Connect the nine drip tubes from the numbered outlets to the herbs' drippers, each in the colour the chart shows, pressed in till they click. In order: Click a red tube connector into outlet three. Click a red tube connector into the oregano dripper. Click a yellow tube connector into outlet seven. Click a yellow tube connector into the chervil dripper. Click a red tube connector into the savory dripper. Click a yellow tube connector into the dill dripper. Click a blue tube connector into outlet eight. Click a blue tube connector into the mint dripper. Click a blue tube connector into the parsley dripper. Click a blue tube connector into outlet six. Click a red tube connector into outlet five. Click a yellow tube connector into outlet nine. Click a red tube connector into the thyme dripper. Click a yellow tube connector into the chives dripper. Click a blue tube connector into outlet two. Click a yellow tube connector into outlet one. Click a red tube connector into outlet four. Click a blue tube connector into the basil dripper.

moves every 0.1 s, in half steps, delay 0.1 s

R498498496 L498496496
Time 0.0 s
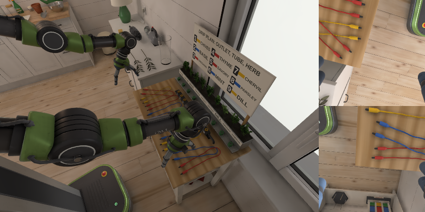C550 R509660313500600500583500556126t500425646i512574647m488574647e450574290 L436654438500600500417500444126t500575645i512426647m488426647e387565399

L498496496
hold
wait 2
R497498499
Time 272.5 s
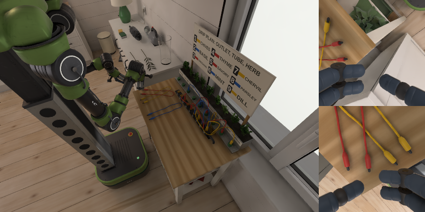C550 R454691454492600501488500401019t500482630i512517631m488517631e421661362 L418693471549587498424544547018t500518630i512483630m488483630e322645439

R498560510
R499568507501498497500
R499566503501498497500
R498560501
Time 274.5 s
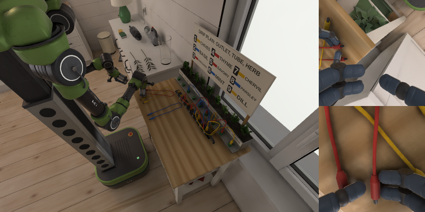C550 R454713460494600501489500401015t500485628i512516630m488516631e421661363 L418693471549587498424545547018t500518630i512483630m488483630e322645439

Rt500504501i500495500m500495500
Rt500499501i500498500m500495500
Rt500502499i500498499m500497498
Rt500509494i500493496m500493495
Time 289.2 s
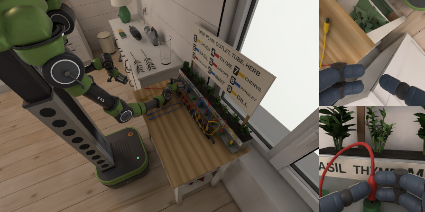C550 R532697471584500554554489416004t500490626i512512630m488511630e438657373 L418693471549587498424545547018t500518630i512483630m488483630e322645440

R497512499
R497516499
R496518497
R496520497
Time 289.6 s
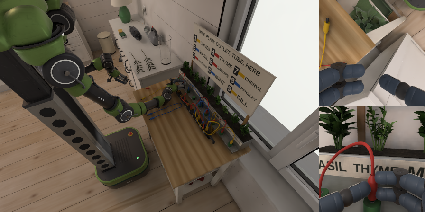C550 R532698472584500554554489416004t500490626i512512630m488511630e438657374 L418693471549587498424545547018t500518630i512483630m488483630e322645440

R498524496
hold
hold
hold
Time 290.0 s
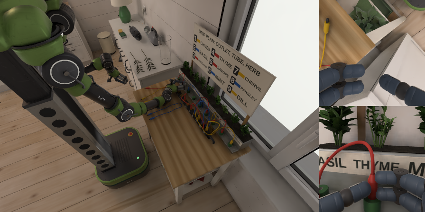C550 R532699472584500554554489417004t500491626i512512630m488511630e439656375 L418693471549587498424545547018t500518630i512483630m488483630e322645440

hold
R496506497500500500500
R499500498t500510494i500490495m500490495
R499498498t500504498i500496498m500496498
R499498498502500499500t500499500i500501500m500501500
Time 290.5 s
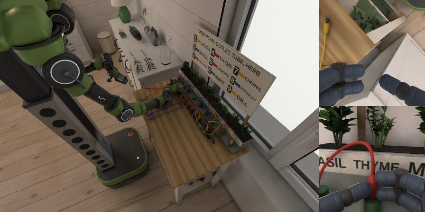C550 R532699472584500554554489417004t500490626i512512630m488511630e439656375 L418693471549587498424545547018t500518630i512483630m488483630e322645439

Rt500498500i500502500m500502500
Rt500497500i500503500m500503500
hold
Rt500498500
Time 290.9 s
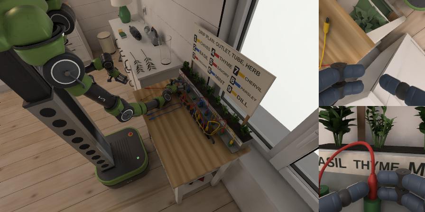C550 R531699472584499554554489416011t500487626i512515631m488514630e439656374 L418693471549587498424545547018t500518630i512483630m488483630e322645439

hold
R498498496t500498501i500501500m500502500
R492498493t500497502
R485496490t500497502
R476494485
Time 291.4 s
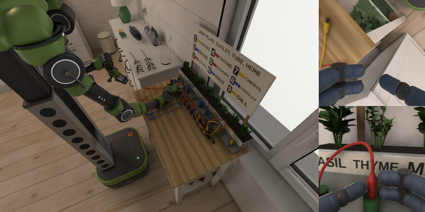C550 R531699471584499554554489416015t500484628i512516631m488516630e439656374 L418693471549587498424545547018t500518630i512483630m488483630e322645440

R472492481t500503501i500496500m500496500
R468490478i500495500m500495500
R468486478t500504501i500495500
R472482481t500504500i500495499m500495500
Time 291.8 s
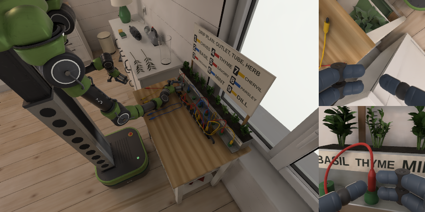C550 R527698468584500554554489416010t500486629i512513631m488513630e434658370 L418693471549587498424545547018t500518630i512483630m488483630e322645439

R475476482500498500500t500505500i500495500m500495500
R475464482501494506500t500505500i500495500m500495500
R474450480502488512500t500505500i500495500m500495500
R464434474499482523500t500501499i500499499m500499499
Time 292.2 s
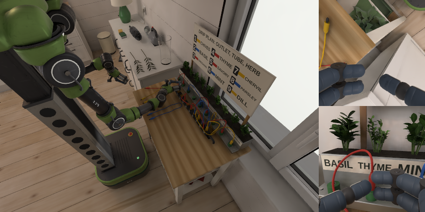C550 R522694465583501556556490418000t500492629i512507631m488508630e428660365 L418693471549587498424545547018t500518630i512483630m488483630e322645439

R453424466492478532500t500507496i500495497m500495497
R438426456481480537500t500512491i500490494m500490494
R423442448468488542500t500516488i500487492m500487492
R412460445456500546500t500510492i500491495m500491495
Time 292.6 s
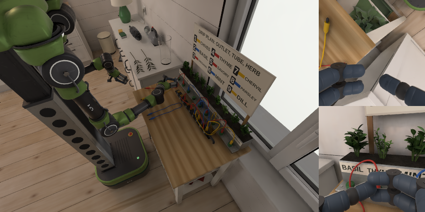C550 R513682460574519565566497425000t500498626i512503628m488503628e420662356 L418693471549587498424545547018t500518630i512483630m488483630e322645439

R406476446449514549500t500506497i500494498m500495498
R401488450446522551500t500501500i500498500m500498500
R391502456456522557500t500498502i500501501m500501501
R380516462467516565500t500497502i500502501m500502502
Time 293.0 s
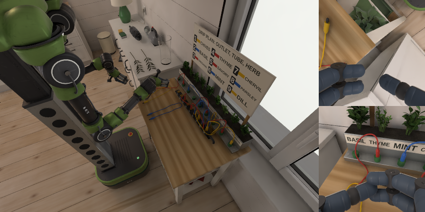C550 R495679450565560547562494422000t500497627i512503629m488503629e412662348 L418693471549587498424545547018t500518630i512483630m488483630e322645439

R373532470473510573500t500498501
R369540479470506577500
R371546487465506575500t500495501i500504501m500504501
R375548491459504572500t500490501i500510501m500510500
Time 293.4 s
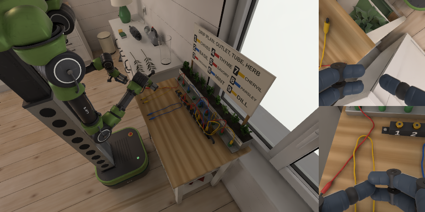C550 R475684445540586533558505419000t500495628i512504630m488504630e412661347 L418693471549587498424545547018t500518630i512483630m488483630e322645440

R385550493456504566500t500487501i500513501m500513500
R400550494454504558500i500510500
R426552496459504547500
R453548500466502534500i500502500m500502500
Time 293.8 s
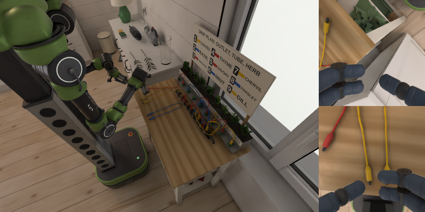C550 R456693443506599509553504415017t500482629i512516631m488517631e416662353 L418693471549587498424545547018t500518630i512483630m488483630e322645440

R476534501479502520500
Rm500499500
Rt500501500
Ri500499500
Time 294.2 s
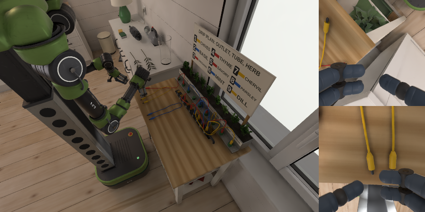C550 R452698443495600496552500414019t500481629i512517631m488517631e420661359 L418693471549587498424545547018t500518630i512483630m488483630e322645440

hold
R499500498
R503512501501496502500
R507528505501494502500
R512542510501492502500
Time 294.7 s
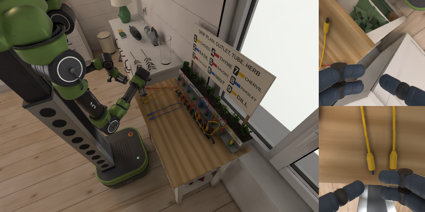C550 R452700443494600496553500415018t500482629i512517631m488517631e420661359 L418693471549587498424545547018t500518630i512483630m488483630e322645439

R512548510500492500500
R510546506
R504540503
R502532499
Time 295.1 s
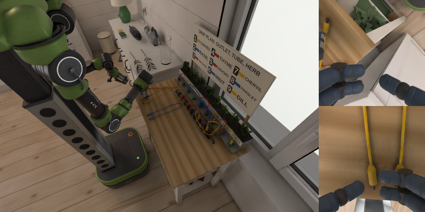C550 R454707445494600496556500417017t500482629i512517631m488517631e421661360 L418693471549587498424545547018t500518630i512483630m488483630e322645440

R499524498
R497518499
R496512505
R493508508
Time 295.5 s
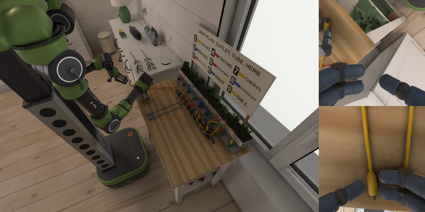C550 R454712445494600496556500417017t500482629i512517631m488517631e421661360 L418693471549587498424545547018t500518630i512483630m488483630e322645440

R493506508
R493508508m500501500
R493512508
R494512506
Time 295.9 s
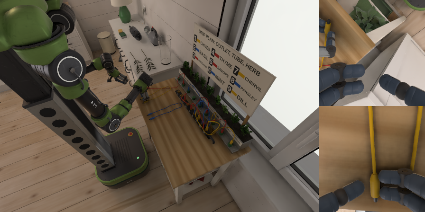C550 R453713447494600496556500417017t500482629i512517631m488516630e421661361 L418693471549587498424545547018t500518630i512483630m488483630e322645440

Rt500499501
Rt500499502m500500501
Rt500503502i500496501m500495500
R497508499
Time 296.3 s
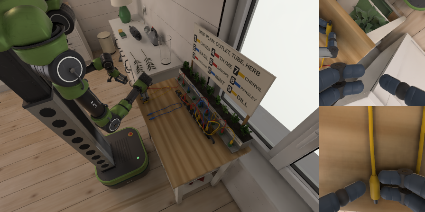C550 R452713448494600497556500417015t500484628i512516630m488517631e421661361 L418693471549587498424545547018t500518630i512483630m488483630e322645439

Rt500503502i500496501m500495500
Rt500504501i500495500m500495500
Rt500499501i500499500m500499500
Rt500506496i500495497m500495496
Rt500512491i500490494m500490493
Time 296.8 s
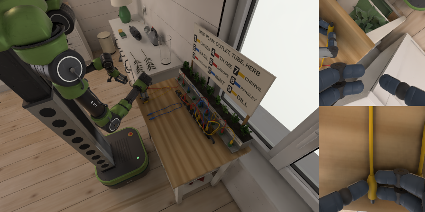C550 R452713448494600497556501417008t500487629i512512631m488512631e421661361 L418693471549587498424545547018t500518630i512483630m488483630e322645440

Rt500516489i500488493m500487492
hold
hold
hold
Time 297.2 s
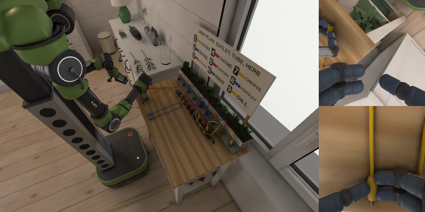C550 R452714448494600497556500417004t500490626i512511629m488511629e421661361 L418693471549587498424545547018t500518630i512483630m488483630e322645440

hold
R500500496
R500492496
R501482497
R499472498
R500464500
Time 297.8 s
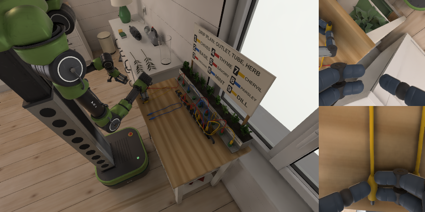C550 R452712447494600496556500417004t500490626i512511629m488511629e421661361 L418693471549587498424545547018t500518630i512483630m488483630e322645439

R499460498
R499466498
R500478500
hold
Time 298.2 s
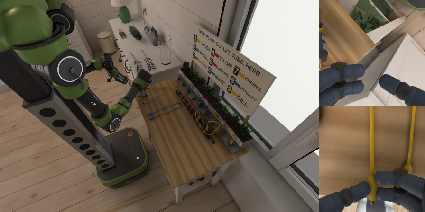C550 R452706447494600496556500417004t500490626i512511629m488511629e421661361 L418693471549587498424545547018t500518630i512483630m488483630e322645439

hold
hold
hold
hold
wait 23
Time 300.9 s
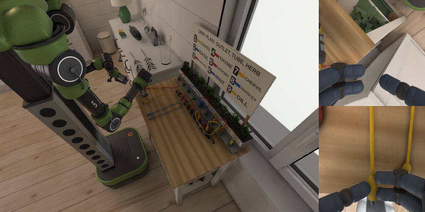C550 R452705448494600496556500417004t500490626i512511629m488511629e421661362 L418693471549587498424545547018t500518630i512483630m488483630e322645439

hold
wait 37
R498468496509496495500
R500434496517494489500
R507400492525492480500
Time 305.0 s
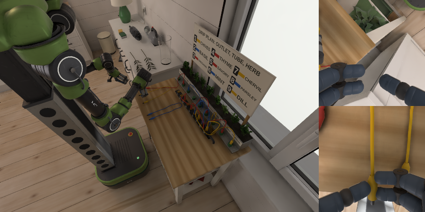C550 R452703448495600498557501418004t500490626i512511629m488511629e421661361 L418693471549587498424545547018t500518630i512483630m488483630e322645439

R518384486532492474500
R548390475532498472500
R581410464526508473500
R611436457519516476500
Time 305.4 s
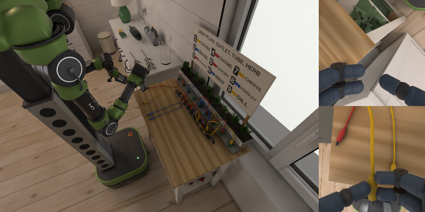C550 R459683445512598518560508420004t500490626i512511629m488511629e418662355 L418693471549587498424545547018t500518630i512483630m488483630e322645439

R625458454512518480500
R633472452506518481500
R635478451504518482500
R636480453502518483500
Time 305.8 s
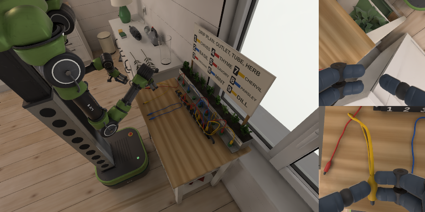C550 R479677438523595522553507415004t500490626i512511629m488511629e419662355 L418693471549587498424545547018t500518630i512483630m488483630e322645439

R637482459501516484500
R638484470499514485500
R642488481497510486500
R644490494494504489500
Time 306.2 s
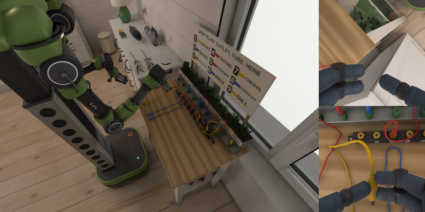C550 R502674432533592520545503411004t500490626i512511629m488511629e426661360 L418693471549587498424545547018t500518630i512483630m488483630e322645439

R642494504494500489500
R629496509504498482500
R609502510515498469500
R590508511525498453500
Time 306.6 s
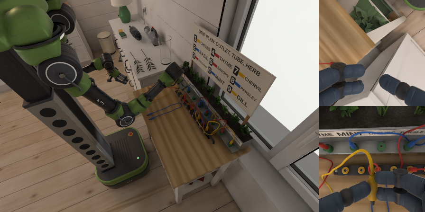C550 R529674432542588521545500411004t500490626i512511629m488511629e443657367 L418693471549587498424544547018t500518630i512483630m488483630e322645440

R577518509530500437500
R569534511531502427500
R564548509529504421500
R544556506530500425500
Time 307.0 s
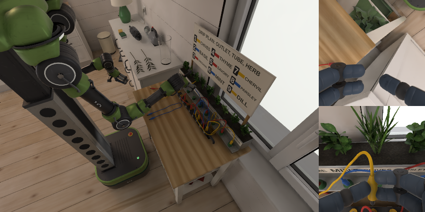C550 R541677435567566533545498411004t500490626i512511629m488511629e438659364 L418693471549587498424545547018t500518630i512483630m488483630e322645439

R526556502532496429500
R510554497531498434500
R504554495525506441500
R502556495515510456500
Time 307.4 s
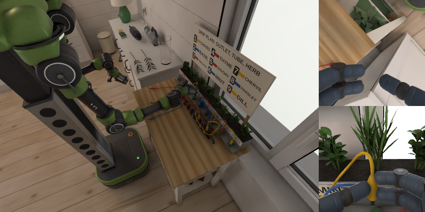C550 R547685436586528543546496411004t500490626i512511629m488511629e430660359 L418693471549587498424544547018t500518630i512483630m488483630e322645439

R503554496507510471500
R501538497
R499520498501504493500
hold
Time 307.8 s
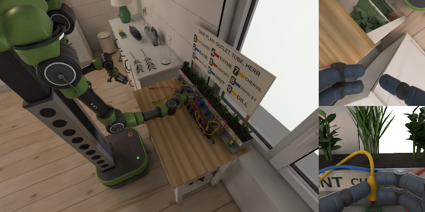C550 R548693436591511539540493409004t500490626i512511629m488511630e430660360 L418693471549587498424544547018t500518630i512483630m488483630e322645440

hold
hold
hold
hold
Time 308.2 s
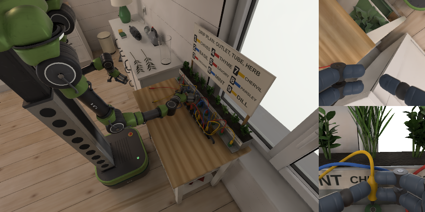C550 R547693436592510539540493408004t500490626i512511629m488511630e430660360 L418693471549587498424544547018t500518630i512483630m488483630e322645440

hold
hold
hold
hold
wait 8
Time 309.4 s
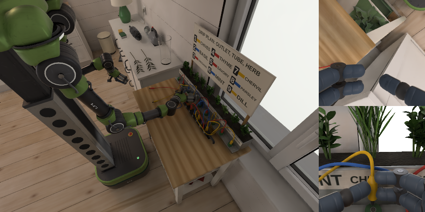C550 R547693436592510539540493408004t500490626i512511629m488511630e430660360 L418693471549587498424544547018t500518630i512483630m488483630e322645440

hold
hold
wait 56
R495502498502500495500
R492508498504500491500
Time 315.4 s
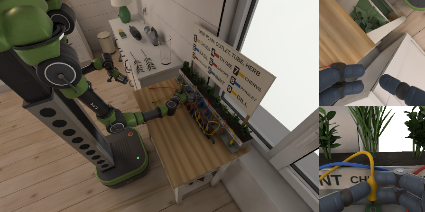C550 R547693436592510539540493408004t500490626i512511630m488511630e430660360 L418693471549587498424544547018t500518630i512483630m488483630e322645439

R492510498504500491500
R497510499
R502508499
R504508500
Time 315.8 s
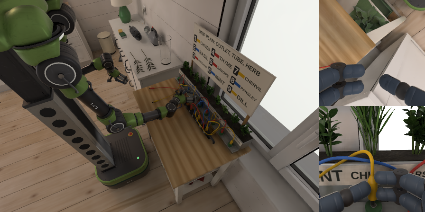C550 R547695436592506539539493408004t500490626i512511630m488511630e431660360 L418693471549587498424544547018t500518630i512483630m488483630e322645440

R503508501
R503508501
R500510500
R497512499i500487493m500487493
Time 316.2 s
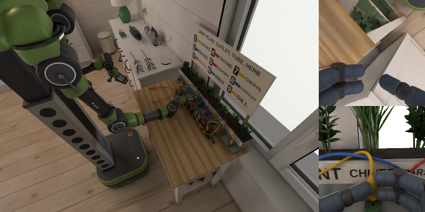C550 R547696436592505539539493408003t500492625i512511630m488511630e432660361 L418693471549587498424544547018t500518630i512483630m488483630e322645440

R497510499
hold
hold
hold
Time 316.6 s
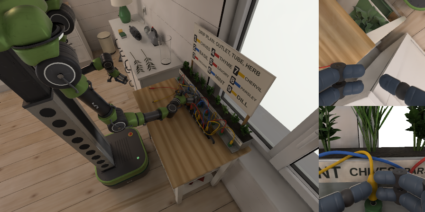C550 R547697436592505539539493408003t500492625i512511630m488511630e432660361 L418693471549587498424545547018t500518630i512483630m488483630e322645440

R497510499
R498512501
R498516501
R498520501
R497524499
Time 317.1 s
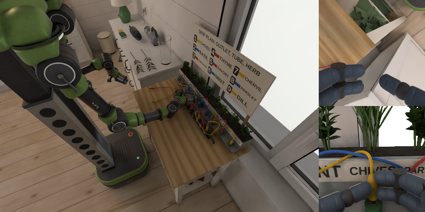C550 R547697436592505539539493408003t500492625i512511631m488511630e433660361 L418693471549587498424545547018t500518630i512483630m488483630e322645440

R497528499
hold
hold
hold
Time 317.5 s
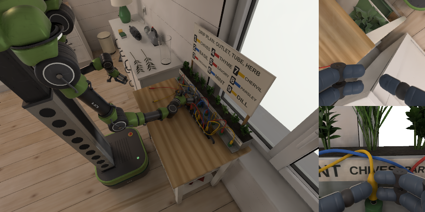C550 R548698436592504539539493408003t500492625i512511631m488512630e434660362 L418693470550587498424545547018t500518630i512483630m488483630e322645440

R497516499501500502500
R500508500
R500506500
hold
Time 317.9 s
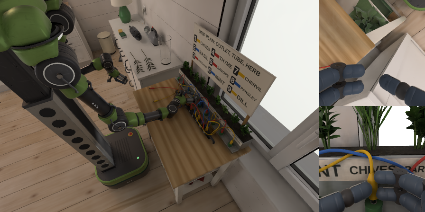C550 R548698436592505539539493408003t500492625i512511631m488512630e433660362 L418693471549587498424545547018t500518630i512483630m488483630e322645439

hold
hold
R497504499
R495502498
R495502498498500501500
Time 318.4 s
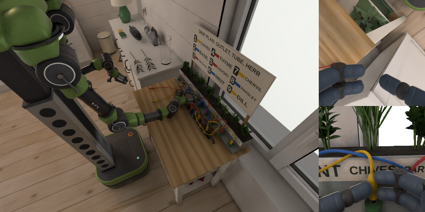C550 R547698436592505539539493408003t500492625i512511631m488511630e433660361 L418693471549587498424545547018t500518630i512483630m488483630e322645439

R493502499
hold
R495504498
R495508498
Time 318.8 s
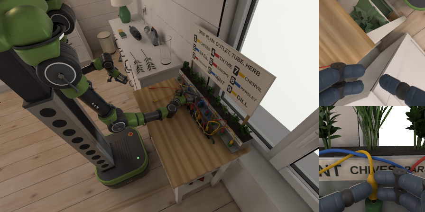C550 R547698436592505539539492408003t500492625i512511631m488512630e432660361 L418693471549587498424544547018t500518630i512483630m488483630e322645439

R496516497
R496522497
R495526498
R495530498
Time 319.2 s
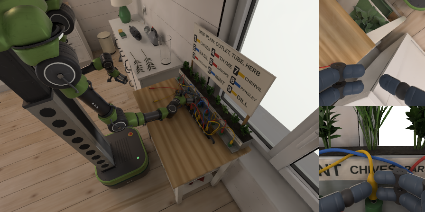C550 R547698436592504539539492408003t500492625i512511631m488512630e433660361 L418693471549587498424545547018t500518630i512483630m488483630e322645440

R495532498
hold
R496530497
hold
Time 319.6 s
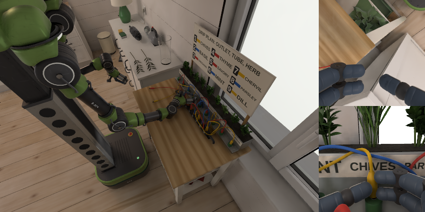C550 R547699436592504539539492408003t500492625i512511631m488511630e433660362 L418693470550587498424545547018t500518630i512483630m488483630e322645440

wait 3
R497522499
hold
R497514499
R498502501501500502500
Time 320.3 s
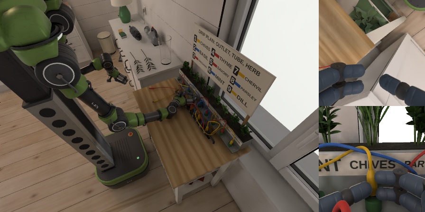C550 R547699436592504539539492408003t500491625i512511631m488511630e433660362 L418693470550587498424545547018t500518630i512483630m488483630e322645439

R500490500
R500484500
R500476500
R500468500
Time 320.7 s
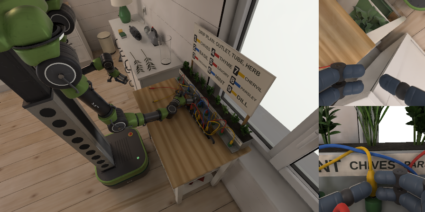C550 R547699436592506539539493408003t500491626i512511631m488511630e432660361 L418693471549587498424544547018t500518630i512483630m488483630e322645439

R502466499
R502474499
R502482499
R502490499
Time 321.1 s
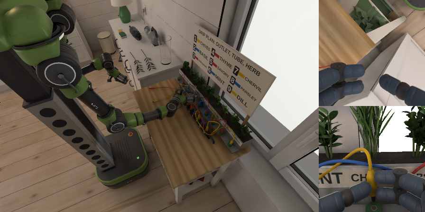C550 R547694436592505539539493408003t500491626i512511631m488511630e431660360 L418693471549587498424545547018t500518630i512483630m488483630e322645439

hold
hold
hold
hold
